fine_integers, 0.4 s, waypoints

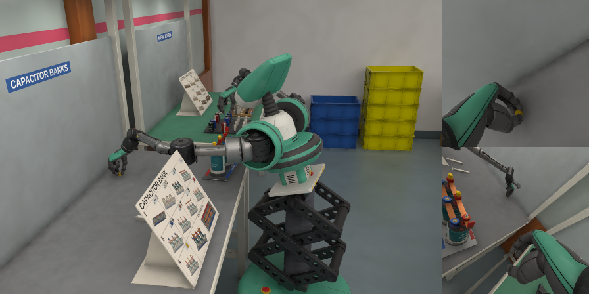R 454 -277 213, 1 1 -100, 76 65 1, 21, tips 15 29 124, 24 65 125, 7 64 125, -10 40 66, -22 39 59. L 787 238 17, 1 -2 -100, -93 -37 0, 5, tips 15 -35 125, 24 -55 126, 6 -55 125, -10 -40 59, -21 -40 54. Base. Camera -407 1566 784, 41 -84 -36, -90 -43 -3
45442,-27742,21327,13175,28519,200,2104,1511,2851,12421,2362,6488,12491,668,6422,12481,-1017,4031,6570,-2177,3928,5948,78730,23844,1740,25872,-17622,247,534,1472,-3511,12453,2438,-5543,12594,605,-5548,12509,-960,-4011,5891,-2122,-3981,5407,0,0,0

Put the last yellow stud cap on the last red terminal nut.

45454,-27699,21298,13021,28580,189,2175,1497,2851,12416,2357,6473,12487,666,6427,12478,-1016,4041,6544,-2153,3924,5958,78748,23837,2392,25867,-17620,241,0,1672,-4515,12159,2224,-4847,12295,593,-5307,12383,-1055,-4136,5710,-2138,-4125,5110,15,-33,-12
